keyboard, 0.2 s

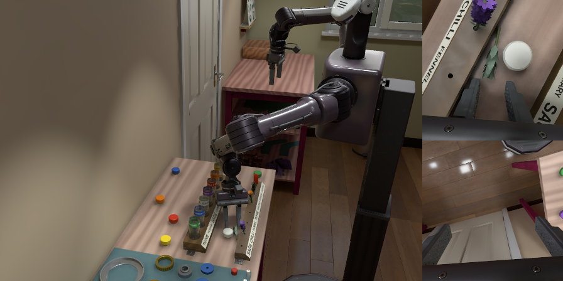R 299 547 1744, 0 100 0, -41 0 -91, 110. L 86 895 1136, 6 94 -34, -99 0 -17, 32. Base. Camera 912, 0 44 90, 100 -1 0

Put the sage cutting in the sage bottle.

R> d1 s1 L> r1
